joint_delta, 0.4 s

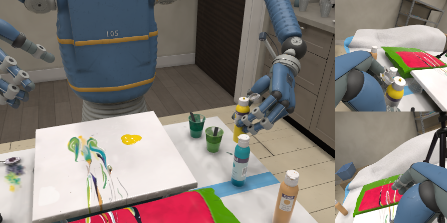R joints 153 44 13 105 -2 -8 11, 768 -295 1128, 20 74 -65, 96 -29 -4, 154, tips 26 -17 196, 37 167 199, 7 168 200, -22 168 194. L joints 113 40 30 72 25 -34 -43, 833 280 915, -10 -71 -70, -99 16 -2, 35, tips 27 -43 198, 42 -102 200, 11 -105 200, -19 -68 91. Torso joints 197. Camera 1578 -223 1428, -83 28 -49, 32 95 0

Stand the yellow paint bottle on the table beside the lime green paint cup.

R501501500501500499500500 L417508549478517519444485t500492499i500503499m500504499r500500500
